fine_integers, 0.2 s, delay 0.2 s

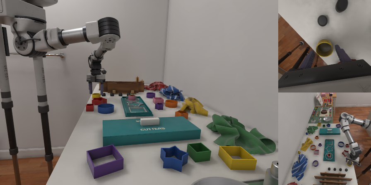R 383 325 40, 0 0 -100, 100 0 0, 67. Base. Camera 885 -621 272, -21 95 -21, 97 23 4
38311,32473,4005,22192,22191,-26,6728,0,0,0

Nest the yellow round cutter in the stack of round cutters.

38276,32444,2519,22193,22222,-47,6728,-14,-12,0
